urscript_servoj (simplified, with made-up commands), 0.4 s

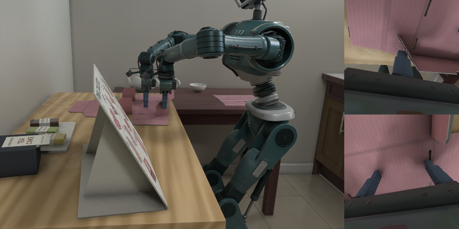R joints 87 29 -102 88 87 -76 61, 495 -121 15, 2 0 -100, -1 -100 0, 99. L joints 96 34 -107 107 93 -68 68, 424 87 52, 0 -14 -99, -6 -99 14, 0. Torso joints 387. Base. Camera 552 1415 405, -12 -95 -28, -99 11 3
right: servoj([1.5194, 0.5074, -1.7842, 1.5407, 1.5195, -1.3253, 1.0576])
right: rq_move(25)
left: servoj([1.6697, 0.5907, -1.8682, 1.8617, 1.6313, -1.1838, 1.1836])
left: rq_move(255)
set_torso([0.387])
set_base([0.000, 0.000, 0.0000])

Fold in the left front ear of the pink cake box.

right: servoj([1.4968, 0.4975, -1.8004, 1.5278, 1.5093, -1.3117, 1.0447])
right: rq_move(24)
left: servoj([1.6547, 0.4213, -1.8465, 1.7272, 1.6509, -1.1869, 1.2212])
set_torso([0.386])
